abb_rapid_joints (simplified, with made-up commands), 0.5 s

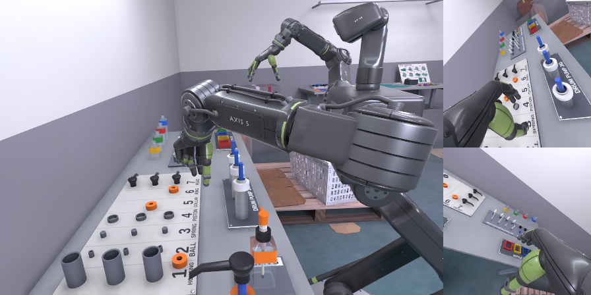R joints 21 118 23 113 117 -84 31, 328 -344 335, 0 0 -100, 100 0 0, 96, tips 15 -12 123, 21 106 124, 4 106 125, -13 107 122, -28 104 102. L joints 123 68 -112 103 119 -63 -26, 453 268 149, -1 -1 -100, -56 83 0, 52, tips 15 -13 124, 24 -80 125, 7 -80 125, -10 -40 66, -21 -39 59. Torso joints 340. Base. Camera 281 833 413, 20 -93 -31, -98 -19 -4
T_ROB_R: MoveAbsJ [20.6,118.2,23.0,113.0,116.7,-83.6,31.3], v10, fine, tool0;
T_ROB_R: g_MoveTo 96.0;
T_ROB_R: Set_thumb [14.9,-12.0,123.1];
T_ROB_R: Set_index [21.1,105.6,124.2];
T_ROB_R: Set_middle [3.9,106.3,125.3];
T_ROB_R: Set_ring [-12.5,106.7,121.6];
T_ROB_R: Set_little [-28.2,104.3,102.2];
T_ROB_L: MoveAbsJ [123.4,68.4,-112.1,103.3,119.4,-62.6,-25.7], v10, fine, tool0;
T_ROB_L: g_MoveTo 51.5;
T_ROB_L: Set_thumb [15.0,-13.4,124.1];
T_ROB_L: Set_index [23.9,-80.0,125.1];
T_ROB_L: Set_middle [6.6,-79.8,124.8];
T_ROB_L: Set_ring [-9.6,-40.1,65.7];
T_ROB_L: Set_little [-21.5,-38.9,59.2];
Set_torso [340.0];
Set_base [0.0,0.0,0.0];

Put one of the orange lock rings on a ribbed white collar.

T_ROB_R: MoveAbsJ [20.7,118.0,22.9,113.3,116.5,-83.5,31.4], v10, fine, tool0;
T_ROB_L: MoveAbsJ [111.3,69.2,-111.5,81.3,131.5,-74.4,-68.0], v300, fine, tool0;
T_ROB_L: g_MoveTo 51.7;
T_ROB_L: Set_thumb [15.1,-12.6,124.1];
T_ROB_L: Set_index [23.9,-80.2,125.1];
T_ROB_L: Set_middle [6.5,-79.9,124.7];
T_ROB_L: Set_ring [-9.6,-40.2,65.4];
T_ROB_L: Set_little [-21.1,-39.2,59.3];
Set_torso [341.5];
